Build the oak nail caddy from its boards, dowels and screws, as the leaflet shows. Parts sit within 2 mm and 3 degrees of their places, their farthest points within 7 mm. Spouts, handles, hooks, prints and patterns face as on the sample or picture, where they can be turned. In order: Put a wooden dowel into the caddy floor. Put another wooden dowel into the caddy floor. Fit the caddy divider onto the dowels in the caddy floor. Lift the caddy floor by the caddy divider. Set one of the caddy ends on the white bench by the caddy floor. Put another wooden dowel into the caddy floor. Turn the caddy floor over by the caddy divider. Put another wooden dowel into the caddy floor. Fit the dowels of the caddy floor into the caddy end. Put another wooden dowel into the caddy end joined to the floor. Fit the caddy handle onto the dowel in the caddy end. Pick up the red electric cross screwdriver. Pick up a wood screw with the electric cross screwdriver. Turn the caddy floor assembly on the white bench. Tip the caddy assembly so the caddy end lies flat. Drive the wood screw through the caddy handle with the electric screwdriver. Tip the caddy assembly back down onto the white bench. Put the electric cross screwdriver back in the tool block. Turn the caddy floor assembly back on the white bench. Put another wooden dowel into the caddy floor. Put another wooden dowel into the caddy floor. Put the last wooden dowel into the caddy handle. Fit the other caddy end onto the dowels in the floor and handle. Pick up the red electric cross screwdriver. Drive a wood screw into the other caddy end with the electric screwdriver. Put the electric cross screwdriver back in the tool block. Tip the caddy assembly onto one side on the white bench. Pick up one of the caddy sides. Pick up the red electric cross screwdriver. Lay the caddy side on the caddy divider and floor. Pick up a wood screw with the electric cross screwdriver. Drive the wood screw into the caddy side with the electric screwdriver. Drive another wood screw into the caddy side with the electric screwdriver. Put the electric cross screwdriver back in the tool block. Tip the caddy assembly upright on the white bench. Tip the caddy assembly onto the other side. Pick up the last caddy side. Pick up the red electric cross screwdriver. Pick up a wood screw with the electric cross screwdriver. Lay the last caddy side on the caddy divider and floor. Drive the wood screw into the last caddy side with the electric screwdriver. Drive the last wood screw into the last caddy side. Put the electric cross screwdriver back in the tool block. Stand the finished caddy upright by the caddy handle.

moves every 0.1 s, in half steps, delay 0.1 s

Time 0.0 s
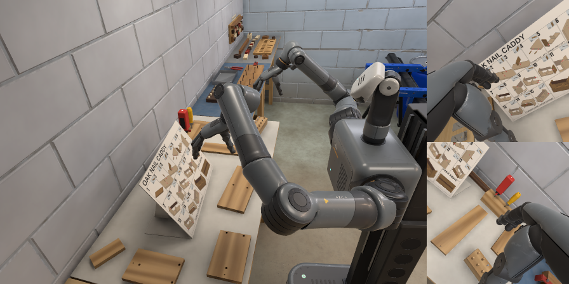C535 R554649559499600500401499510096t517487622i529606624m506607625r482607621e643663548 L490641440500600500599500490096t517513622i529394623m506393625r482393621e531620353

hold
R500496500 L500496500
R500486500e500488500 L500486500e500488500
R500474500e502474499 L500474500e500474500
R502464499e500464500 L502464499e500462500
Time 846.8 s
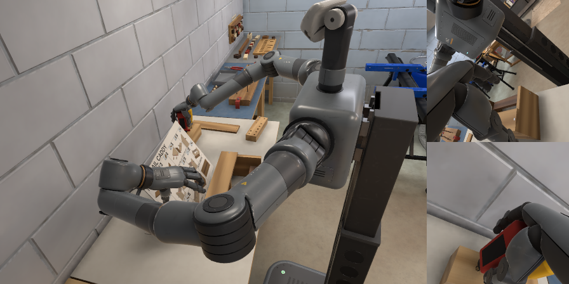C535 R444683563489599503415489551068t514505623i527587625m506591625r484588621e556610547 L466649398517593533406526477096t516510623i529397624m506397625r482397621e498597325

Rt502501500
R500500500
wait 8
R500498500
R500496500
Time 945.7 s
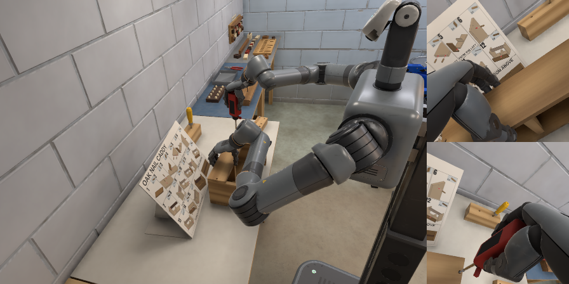C535 R511643524496600505424494565035t517520624i526571625m506571624r486565621e610625545 L498689485501600509594502465069t517496624i527411624m506410624r484410621e513645381

R499502498r499494498 Lt501467496i502518500r496505500
R499504498r499493498 Li502518499r496505500
R499508498r499493498 Li503518499r496505500
R502510499r499494498 Li503518499r496505500
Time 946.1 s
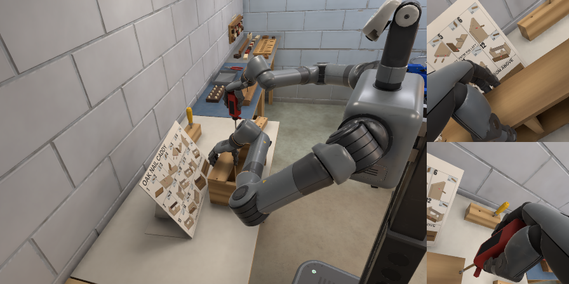C535 R511644523496600505424493565035t517520624i526571625m506571624r486565621e610625545 L498689485501600509594502466069t517496624i527411625m506410624r484410621e514645381

R502512499r499494498 Li503518499r496505500
Rr499494498 Li503518500r496504500
R499514503r499495499 Li503518500r496504500
R499514503r499495499 Li503518500r496505500
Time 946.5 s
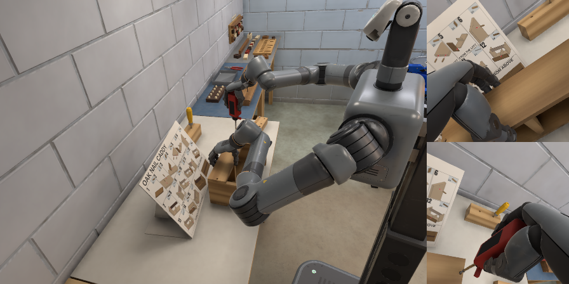C535 R511644523495600505424493564035t517520624i526571625m506571624r486565621e610625545 L498689485501600509594502466069t517496624i527411625m506410624r484410621e514645381

Rr499495499 Li503518499r496505500
Rr499494498 Li503518499r496505500
Ri497469488r499494498 Li503518499r496505500
Rr499494498 Li503518500r496505501
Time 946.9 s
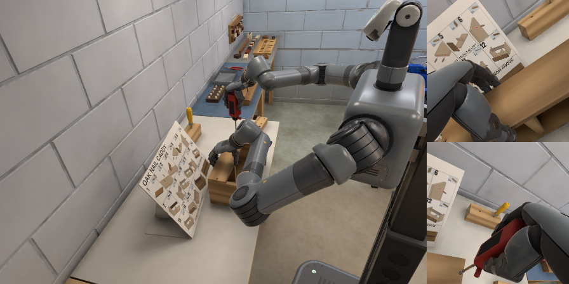C535 R511644523495600505424493564035t517520624i526571625m506572624r486565621e610625545 L498689485501600509594502466069t517496624i527411625m506410624r484410621e514645381

Rr499494499 Li503518500r496505501
Rr499495499 Li503518500r496505500
Rr499494499 Lt502468496i503518499r496504500
Rr499494498 Li503518499r496504500
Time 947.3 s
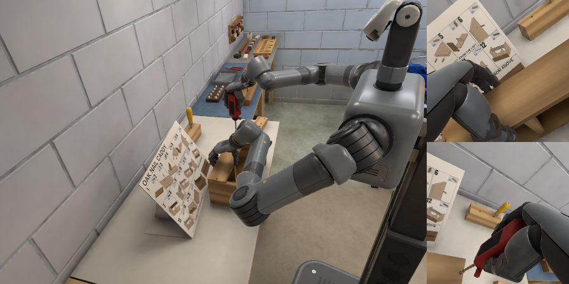C535 R511644523495600505424493564035t517520624i526571625m506572624r486566621e610625545 L498689485501600509594502466069t517496624i527410625m506410624r484410621e514645381

Rr499494498 Li503518499r496504500
Rr499494498 Li503518500r496504500
Rr499494499 Li503518500r496504500
Rr499494499 Li503518500r496504500
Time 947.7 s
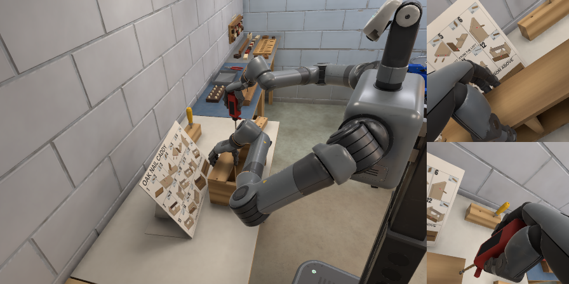C535 R511644523495600505424493564035t517520624i526571625m506572624r486565621e610625545 L498689485501600509594502466069t517496624i527410625m506410624r484410621e514645381

Rr499494498 Li503518499r496504500
Rr499493498 Li503518499r496505500
Rr499494498 Li503518499r496505500
Rr499494499 Li503518500r496505500
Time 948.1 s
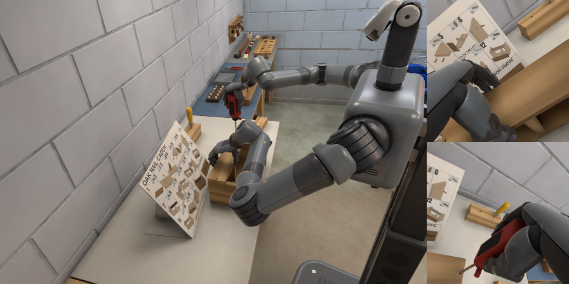C535 R511644523495600505424493564035t517520624i526571625m506572624r486565621e610625545 L498689485501600509594502466069t517496624i527411625m506410624r484410621e514645381

Rr499494499 Li503517500r496505500
Rr499494498 Li503517500r496505500
Rr499493498 Li503518499m499510499r496505500
Rr499494498 Li503518499m499510499r496505500
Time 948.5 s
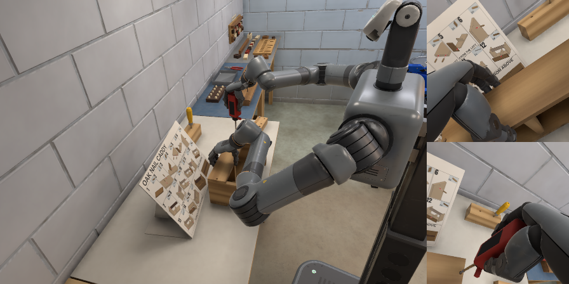C535 R511644523495600505424493564035t517520624i526571625m506572624r486565621e610625545 L498689485501600509594502466069t517496624i527410625m506410624r484410621e514645381

Rr499494498 Li503518500r496505500
Rr499494498 Li503517500r496505500
Rr499494498 Li503517500r495504500
Rr499495499 Li503518499m499510499r495505500
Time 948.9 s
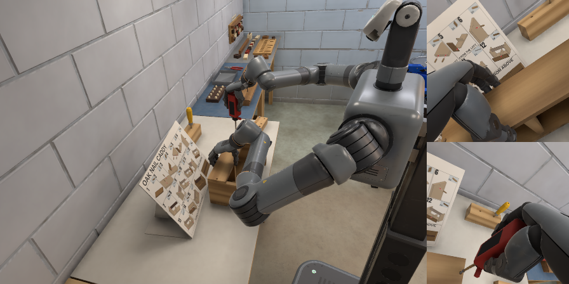C535 R511644523495600505424493564035t517520624i526571625m506572624r486565621e610625545 L498689485501600509594502466069t517496624i527410625m506410624r484410621e514645381

Rr499495499 Li503518499m499510499r495505500
Rr499495499 Li503518500r495505500
Rr499494498 Li503517500r495505500
Rr499494498 Li503517500r495505500
